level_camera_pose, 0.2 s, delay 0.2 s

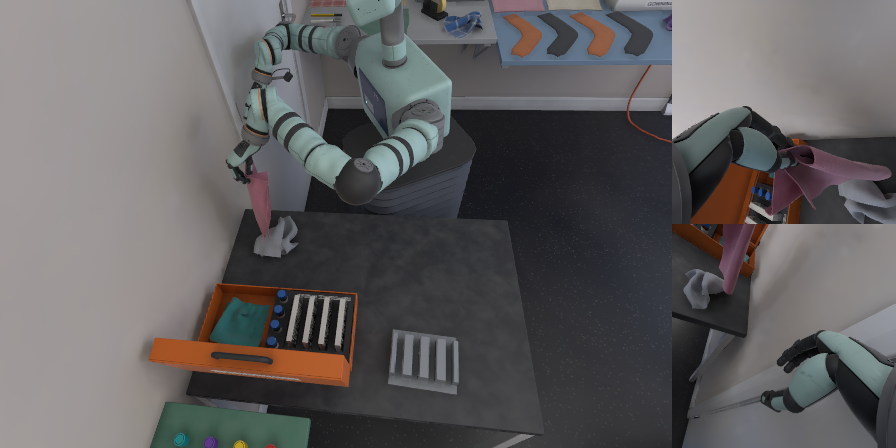R -309 789 1019, 0 100 0, -67 0 -74, 36, tips 13 15 104, 18 64 105, 4 64 105. L -285 702 676, 0 100 0, 81 0 58, 0, tips 12 -33 105, 19 -41 105, 3 -41 106. Base. Camera 1010, -6 80 59, 100 8 0
R423697505500600500433500426036t500500500i500500500m500500500 L429675419500600500581500558000t500500500i500500500m500500500 B500500500

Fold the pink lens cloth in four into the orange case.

Lt503477490i497515493m501509495
